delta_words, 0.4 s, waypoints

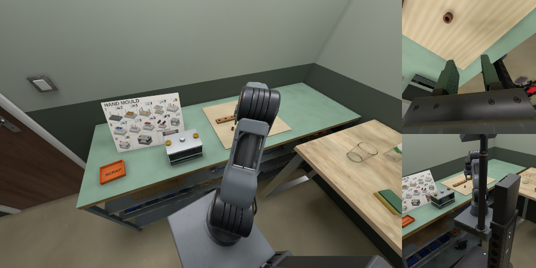R 236 555 594, 0 100 -1, 95 0 -33, 40. Base. Head -28 48. Camera 696, 0 74 67, 100 0 0

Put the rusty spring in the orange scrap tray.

R left 24 down 52 away 42 cw 1 B500500501 E502500
